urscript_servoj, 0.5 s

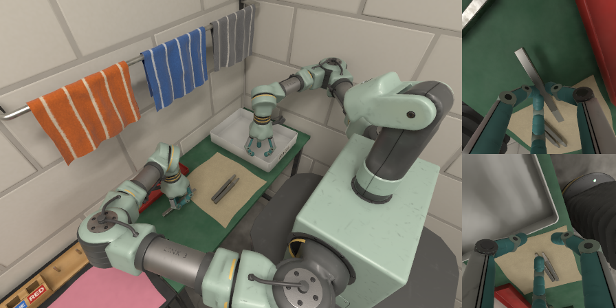R joints 94 52 -95 125 -123 105 94, 407 -232 935, 1 0 -100, -58 82 0, 44, tips 0 -30 146, 26 15 146, -26 15 147. L joints 90 25 -102 94 -119 93 38, 515 104 872, 0 0 -100, 100 -5 0, 6, tips 0 19 146, 5 -4 145, -6 -5 143. Torso joints 348. Base. Camera 49 362 1625, 45 -53 -72, -78 -62 -3
servoj([1.6349, 0.9110, -1.6505, 2.1760, -2.1488, 1.8411, 1.6383]) # right
rq_move(176) # right
set_thumb([0.000, -0.030, 0.146]) # right
set_index([0.026, 0.015, 0.146]) # right
set_middle([-0.026, 0.015, 0.147]) # right
servoj([1.5766, 0.4445, -1.7789, 1.6411, -2.0725, 1.6296, 0.6581]) # left
rq_move(245) # left
set_thumb([0.000, 0.019, 0.146]) # left
set_index([0.005, -0.004, 0.145]) # left
set_middle([-0.006, -0.005, 0.143]) # left
set_torso([0.348])
set_base([0.000, 0.000, 0.0000])

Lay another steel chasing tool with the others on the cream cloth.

servoj([1.5683, 0.2892, -1.7399, 1.7242, -2.1148, 1.6843, 0.9303]) # left
rq_move(241) # left
set_thumb([-0.001, -0.003, 0.134]) # left
set_index([-0.012, 0.016, 0.129]) # left
set_middle([0.011, 0.006, 0.129]) # left
set_base([0.000, 0.000, 0.0002])
